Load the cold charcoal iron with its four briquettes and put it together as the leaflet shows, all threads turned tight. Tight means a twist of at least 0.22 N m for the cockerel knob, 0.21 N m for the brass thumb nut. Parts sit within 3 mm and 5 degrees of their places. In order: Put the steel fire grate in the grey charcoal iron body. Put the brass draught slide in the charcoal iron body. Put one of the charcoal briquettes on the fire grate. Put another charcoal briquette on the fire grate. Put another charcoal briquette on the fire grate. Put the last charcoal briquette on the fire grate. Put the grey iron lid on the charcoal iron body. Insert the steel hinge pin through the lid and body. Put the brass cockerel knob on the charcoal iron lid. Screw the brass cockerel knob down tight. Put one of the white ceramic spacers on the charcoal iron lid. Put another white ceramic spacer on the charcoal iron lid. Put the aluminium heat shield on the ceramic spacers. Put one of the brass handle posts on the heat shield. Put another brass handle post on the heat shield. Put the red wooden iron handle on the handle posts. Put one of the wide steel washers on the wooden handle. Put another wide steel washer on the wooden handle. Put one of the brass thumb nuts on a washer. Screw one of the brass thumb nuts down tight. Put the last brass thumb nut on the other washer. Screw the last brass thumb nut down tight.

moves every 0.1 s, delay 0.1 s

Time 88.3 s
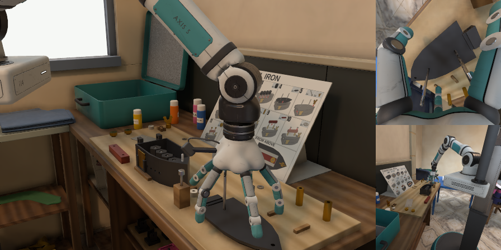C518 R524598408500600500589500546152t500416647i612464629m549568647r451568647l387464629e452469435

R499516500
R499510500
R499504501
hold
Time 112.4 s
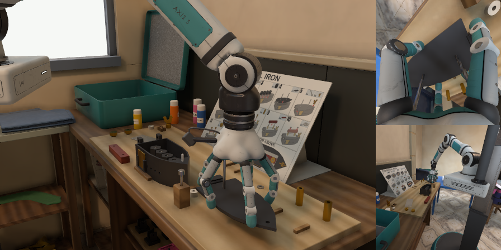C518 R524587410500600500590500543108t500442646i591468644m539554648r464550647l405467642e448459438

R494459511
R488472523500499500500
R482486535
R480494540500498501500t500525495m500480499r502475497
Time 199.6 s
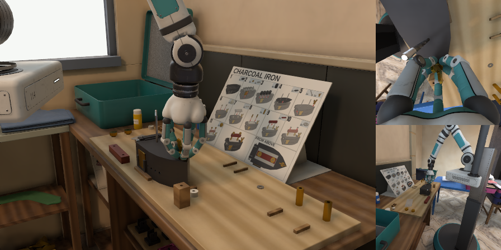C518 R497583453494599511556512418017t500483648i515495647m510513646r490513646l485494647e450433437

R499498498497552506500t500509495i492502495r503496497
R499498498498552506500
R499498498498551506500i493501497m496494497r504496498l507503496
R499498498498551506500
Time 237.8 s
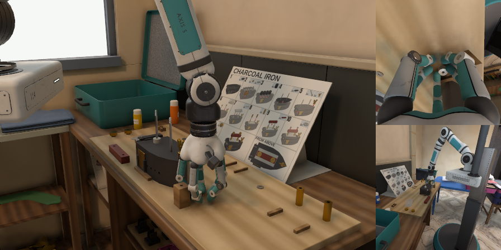C518 R509603436500600500429500570033t500477646i522493646m517518647r483519647l479493646e466448433

R509500493m496504500r504504500
R510500493m496502500r505502500
R508500494m496500499r505500499
R506500496m495499499r505498499
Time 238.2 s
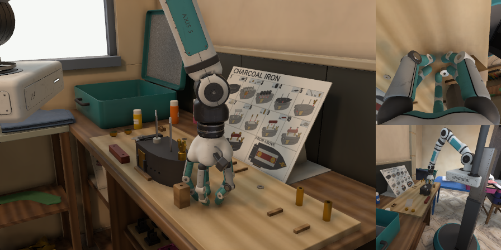C518 R513603433500600500429500570038t500476647i523493647m516523649r484524649l478493646e467449431

R503500498m494498498r505497498
R501500499m494497498r506496498
R500500499m494496497r506495497
Rm493496497
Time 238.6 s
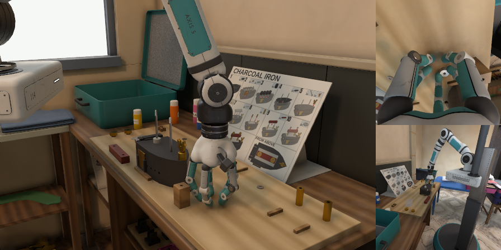C518 R515603433500600500429500570036t500476647i523493647m516522648r484522648l478493646e468450430

Rm493496497r507496497
Rr507496497
Rt500497500i503499500m494500498r506499497l497499500
Rt500494500i506498500m497504498r504503498l493498501
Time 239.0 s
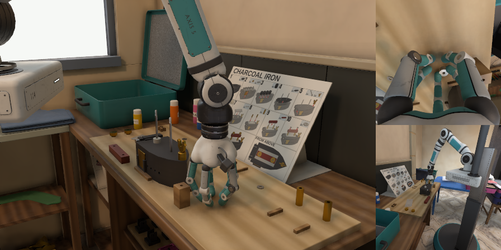C518 R515603433500600500429500570034t500476647i523493647m516520647r484520647l478493646e468450430

Rt500491500i509497500m499508498r501508498l491497500
Rt500491500i509497500m501510498r499510498l491497500
Rm502509499r498509499
Rm502506499r498506499
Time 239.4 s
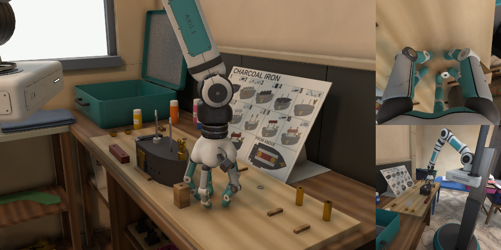C518 R515603433500600500429500570053t500465647i533489647m518530645r482529645l467489646e468450430

Rm502503500r498504500
Rm503499501r497499501
Rm502497502r498497502
R499498499
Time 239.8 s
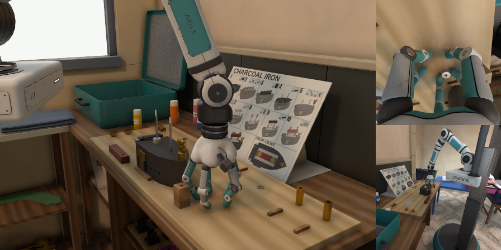C518 R515603433500600500429500570058t500464647i534489647m521531646r479531646l466489647e468450430

hold
Rm500499500
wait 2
R499492499t500504500i497501500m498497500r502497500l503501500
R499481499t500506500i494502500m496494500r504494500l506502500
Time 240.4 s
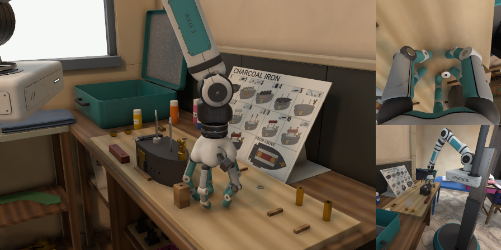C518 R515603433500600500429500570056t500464647i534489647m521529647r479529647l466489647e467449430

R499467499501502500500t500506500i491503500m494492500r505492500l509503500
R499459500501507500500t500506500i495502500m497495500r503496500l505502500
R498461501500520500500t500505500i495502500m497496500r503496500l505502500
R496469502500533501500t500507498i492503497m495493497r505493497l508503497
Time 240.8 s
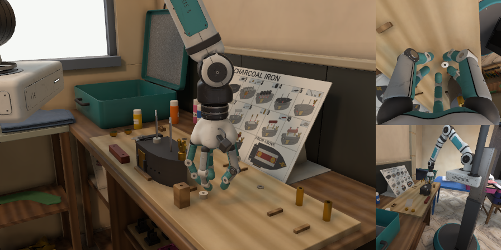C518 R515588433501600501436500577039t500472647i526492647m516522647r484522647l474491647e458438430

R496475503500539501500t500502500i499500500m499499500r501499500l501500500
R495478504500540501500i500500501r500500501l500500501
R494479504500540500500i502499501m501502501r499502501l498499501
R494480504500539500500
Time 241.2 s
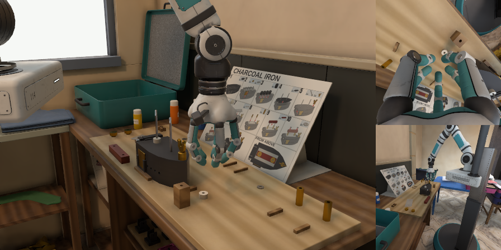C518 R513578434500600500481500598033t500476647i523493646m514520646r486520646l477492646e452434430

R493487505500537500500
R493498506500532500500
R495520504500519500500
R498539501
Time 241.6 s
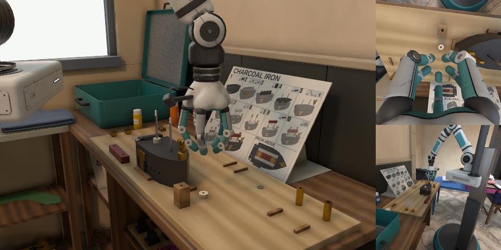C518 R510574437501600500539500592034t500475647i524492646m514520647r486520646l476492646e450432432

R500537499
R499523499501500500500
R498509499
hold
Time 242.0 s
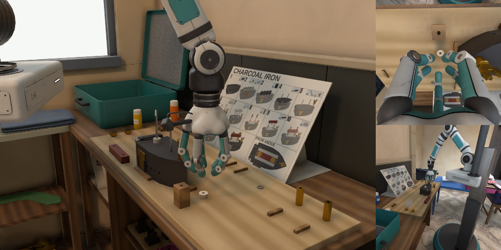C518 R510588437500600500541500591034t500475647i524492646m514520647r486520646l476492646e458438432

R499500499
hold
hold
hold
